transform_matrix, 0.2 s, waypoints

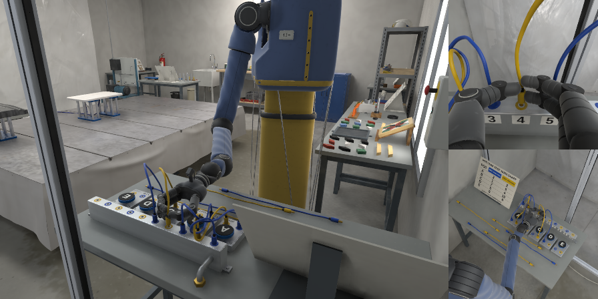R 916 -403 117, 93 -33 -16, -34 -94 -3, 1, tips 0 -15 160, 15 5 160, -15 12 160. Base. Camera 1641 -108 605, -93 -15 -34, -16 99 0
matrix: 0.140 -0.343 0.929 0.916 -0.085 -0.939 -0.334 -0.403 0.986 -0.032 -0.161 0.117; gripper: 0.001; thumb: 0.000 -0.015 0.160; index: 0.015 0.005 0.160; middle: -0.015 0.012 0.160
base: 0.000 0.000 0.000

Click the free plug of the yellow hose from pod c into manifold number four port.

matrix: 0.142 -0.343 0.929 0.915 -0.086 -0.939 -0.333 -0.403 0.986 -0.032 -0.163 0.109; gripper: 0.000; thumb: 0.000 -0.005 0.154; index: 0.015 -0.002 0.156; middle: -0.015 0.005 0.156
